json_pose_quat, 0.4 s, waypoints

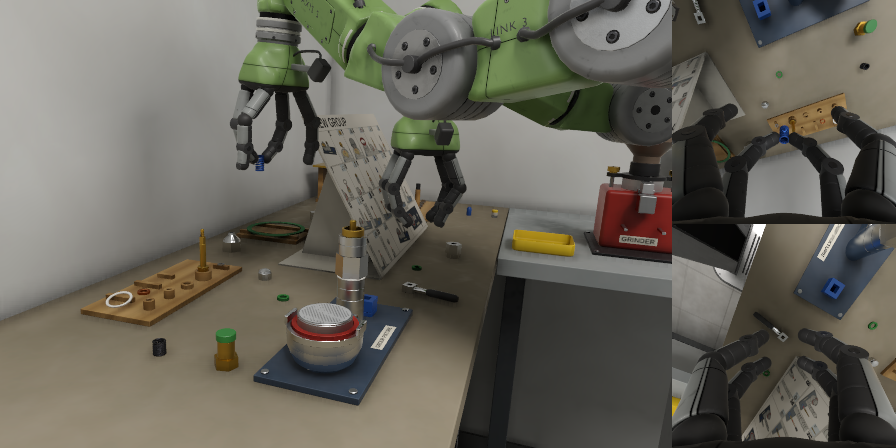R 288 -117 131, 0 0 -100, 86 50 0, 31, tips 18 -23 146, 18 24 147, -18 24 147, -18 -24 147. L 488 -25 213, 10 -3 -99, 35 94 0, 105, tips 18 61 146, 18 -60 147, -18 -11 147, -18 13 147. Base. Camera 138 631 287, 34 -91 -22, -93 -36 3
{"right": {"position": [0.288, -0.117, 0.131], "rotation": [0.001, -0.498, -0.867, 0.000], "gripper": 0.031, "thumb": [0.018, -0.023, 0.146], "index": [0.018, 0.024, 0.147], "middle": [-0.018, 0.024, 0.147], "ring": [-0.018, -0.024, 0.147]}, "left": {"position": [0.488, -0.025, 0.213], "rotation": [0.052, 0.176, 0.983, -0.007], "gripper": 0.105, "thumb": [0.018, 0.061, 0.146], "index": [0.018, -0.060, 0.147], "middle": [-0.018, -0.011, 0.147], "ring": [-0.018, 0.013, 0.147]}, "base": [0.000, 0.000, 0.000]}

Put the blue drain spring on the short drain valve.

{"right": {"position": [0.291, -0.117, 0.131], "thumb": [0.018, -0.024, 0.146], "middle": [-0.018, 0.023, 0.147]}, "left": {"position": [0.490, -0.024, 0.212], "rotation": [0.051, 0.176, 0.983, -0.007], "gripper": 0.104, "thumb": [0.019, 0.061, 0.146], "middle": [-0.018, -0.001, 0.143], "ring": [-0.018, 0.004, 0.144]}, "base": [-0.106, 0.035, -0.001]}
